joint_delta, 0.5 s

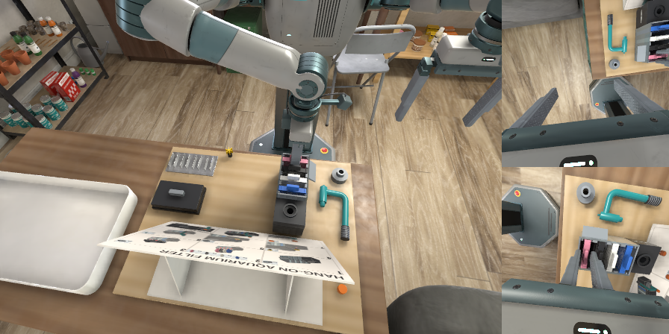R joints 107 16 -109 107 -79 72 -3, 532 -7 121, 0 0 -100, 100 -1 0, 22. L joints 107 52 -84 116 -72 103 -114, 509 273 283, 0 0 -100, 0 -100 0, 128. Torso joints 715. Base. Camera 968 -35 696, -55 -13 -82, -16 99 -5

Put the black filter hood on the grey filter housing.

R535576516501537542423514 L500499500500500500501500 B500500500
